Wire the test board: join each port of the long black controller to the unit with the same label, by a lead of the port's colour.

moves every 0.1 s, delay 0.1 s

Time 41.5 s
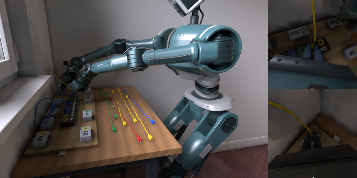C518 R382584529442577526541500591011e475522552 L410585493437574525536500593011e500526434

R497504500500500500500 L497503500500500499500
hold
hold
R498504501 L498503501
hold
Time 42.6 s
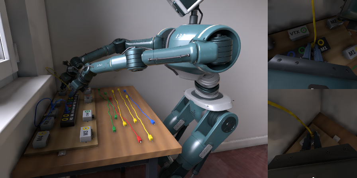C518 R382584530442578526541500591011e475521553 L410585493438575525536500593011e500526433

R500500500500500500500 L500500500500500500500
hold
hold
hold
R500500500500500500512 L500500500500500500512
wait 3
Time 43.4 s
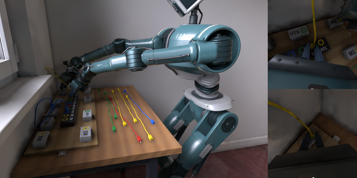C518 R382584529442578526541500591023e475521553 L410585493438575525536500593023e500525433

R502496499 L502495499500500501500
R508484496500500501500 L509484496
R514473493502498500500 L516475492499501500500
R517471490504492496500 L519473489497502497500
R518476488507488493500 L521477485495504494500
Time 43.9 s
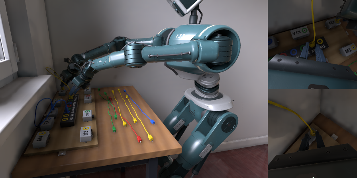C518 R386576527442577526538498592023e476515558 L414578490438575524537501593023e499517423

R519482486508487492500 L522481478494505493500e501476474
R520486482508486493500 L523484471493505493500
R520488480508486493500e501486499 L524488467493505493500
R520489480508486492500 L524490465494505492500
R520491479508486492500 L524490463494505492500
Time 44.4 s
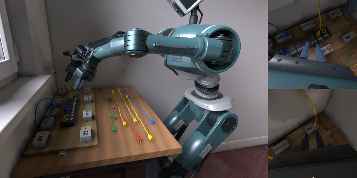C518 R397567518446581523513480597023e477508558 L427569476449584519546507589023e502506406

R520491479508487492500 L524489463493505493500
R520490480508487493500 L525489464493505493500e513483472
R520490480508486493500 L525490464493505493500
R520491480508486492500 L524490463493504493500
R520491479508487492500 L524490463494504492500
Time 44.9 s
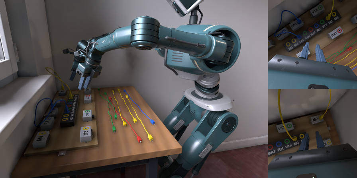C518 R408562507452585523484466592023e476503555 L440563456461591512554512583023e509498391

R521491479508487493500e499488487 L525490464494505492500
R521490480508486493500 L525490464493505493500
R521490480508486492500 L524490464493505493500e518488479
R517492483506489493500 L520491470495504494500
R509496490504494497500 L511495483497502497500
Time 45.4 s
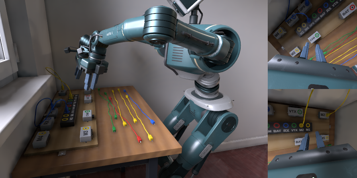C518 R420556496459587525455456578023e476498548 L453557435474597503564514576023e518493378

hold
R499501501500500500500
hold
R500500500
hold
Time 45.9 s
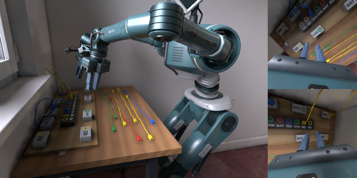C518 R420556495458587525453456577023e476498547 L454556434475597502564515575023e518493378

B496504492
B489511476
B483518461
B482521458
B485516467
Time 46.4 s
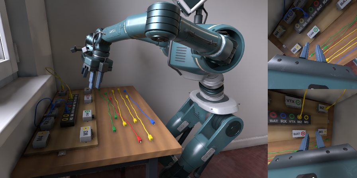C518 R430556505461587529461456581023e490498551 L457556441475597505571515569023e516493379

B493508484
hold
hold
hold
hold
